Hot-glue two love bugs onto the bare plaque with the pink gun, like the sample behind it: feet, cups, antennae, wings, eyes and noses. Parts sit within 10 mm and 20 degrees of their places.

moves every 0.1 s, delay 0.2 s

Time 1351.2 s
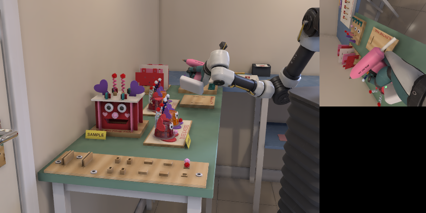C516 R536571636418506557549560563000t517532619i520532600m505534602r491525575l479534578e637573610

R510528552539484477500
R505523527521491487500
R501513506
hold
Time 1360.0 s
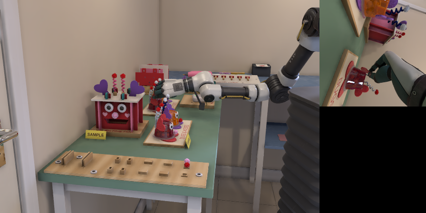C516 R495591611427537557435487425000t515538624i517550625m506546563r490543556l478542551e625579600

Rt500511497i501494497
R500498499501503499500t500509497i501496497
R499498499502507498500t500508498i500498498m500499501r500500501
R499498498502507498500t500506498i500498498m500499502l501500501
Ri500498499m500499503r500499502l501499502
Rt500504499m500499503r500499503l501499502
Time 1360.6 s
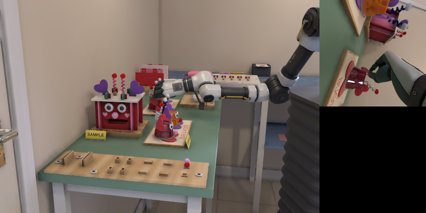C516 R495591612430538560432488428000t515539624i517552625m506545563r490543556l478542551e624579598

Rt500503499i500498499m500499503r500499503l501499502
Rm500500503r500499503l500499502
Rl500499502
R501498500501502500500i500498500m500500502r500499502
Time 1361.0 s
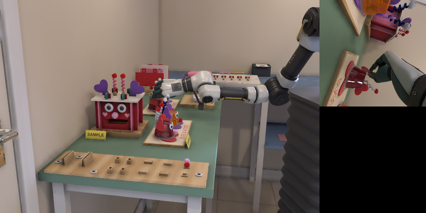C516 R495591611432538563429490430000t515539624i516553625m506544567r490542559l479541554e623580597

R501498500501504500500l501500501
Rt500502500
Rm500500501r500500501
hold
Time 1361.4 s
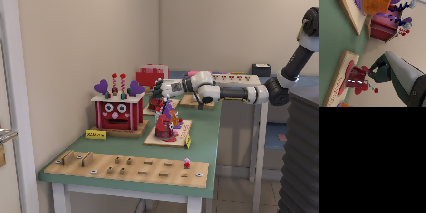C516 R495590612434537565428490431000t515539624i516554626m506544569r490541562l478540556e623581596

Rl500500501
hold
hold
hold
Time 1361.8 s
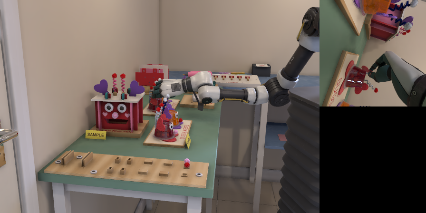C516 R495590612434537566427490432000t515539625i516554626m506544570r490541563l479540557e622581595

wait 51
R501498499
hold
hold
R501498499
hold
hold
hold
hold
hold
hold
hold
hold
hold
hold
hold
hold
hold
hold
hold
R501497499
hold
hold
hold
hold
hold
hold
hold
hold
Ri500498499
Rt500501500i500499500
Rt500499500i500501500
Rt500496500i500503500
Rt500494500i499506500
Rt500489500i499512500m500500502r500500502l500500501
Ri499509500l500500502
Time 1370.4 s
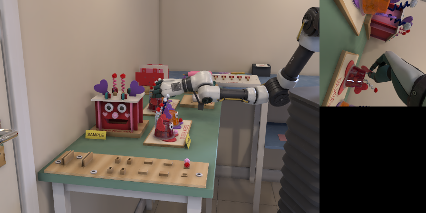C516 R495590612434537566427490432000t515537625i516556626m506544570r490541563l478540557e623581595

Rt500495500m500500502r500500502
Rm500500502r500500502
hold
Rl501499501
hold
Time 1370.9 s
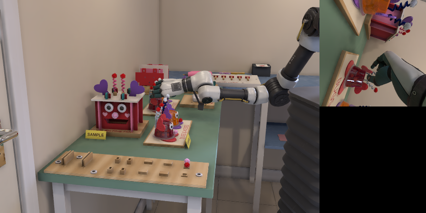C516 R495590612434537566427490432013t515527625i515566626m506544574r490541566l478540559e623581595

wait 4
R503496497
R509492494
R515486489
R521481485
R523476482
R522471482
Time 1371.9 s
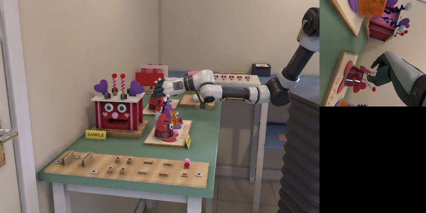C516 R498588610434537566427490432013t515527625i515566626m506544574r490541566l479539560e625581597

R518472484
R513476487
R508486491500500500500
R503492495
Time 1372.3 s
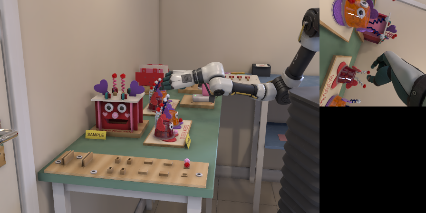C516 R506578604434537566427490432013t515527625i515566626m506544574r490541566l479539560e630580600

hold
hold
hold
R500498499t499496501i499506501
Rt499484502i499519502
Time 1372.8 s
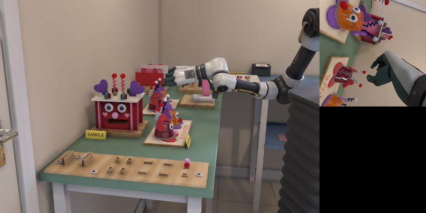C516 R508575602434537566427490432013t515527625i515566626m506544574r490541566l479539560e631580600

Rt500471500i500531500
Rt501467497i501531496
Rt501476496i501520496
hold
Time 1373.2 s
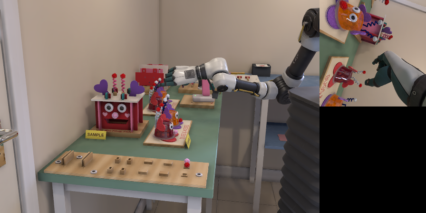C516 R508575602434537566427490432055t515500626i515597626m506544574r490541566l479539560e631580600

hold
hold
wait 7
R511497493493502496500t500508502i500496502
R523496486485505492500t500516501i500489502
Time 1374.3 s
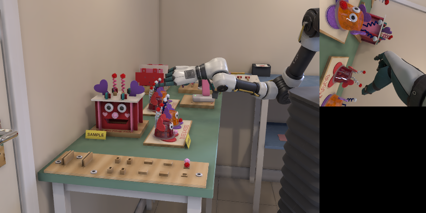C516 R508575602434537566427490432072t515488623i515606624m506544574r490541566l479539560e631580600

R535495476477507486500t500516497i500488501
R538497467472508482500t500512493i500487495
R532498459470507480500t500511487i500489490
R522500455470505480500t501510486i501487483
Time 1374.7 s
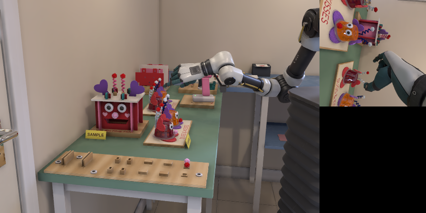C516 R517575596444558559422486440049t515504622i515593625m506544574r490541566l479539560e633579602

R512501459476503484500t501512489i501489487
R506500468483501489500t501512495i501490493
R502499482491500494500t500506499i500497499
R501498493t500505498i501494498m500500499r500500499l500500499
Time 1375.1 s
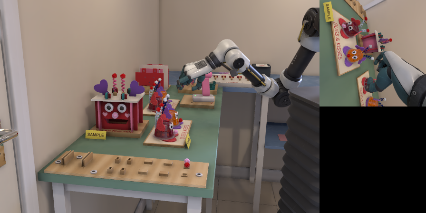C516 R526577580464585537415486450026t517518607i516576608m506544574r490541566l479539560e627582596

Rt500500499i501496500m500500501r500499500l500501500
Rm500500501l500501500
Rt500501501i500499501l500500501
Rt501507498i501492497m500500498r500501499l500500499
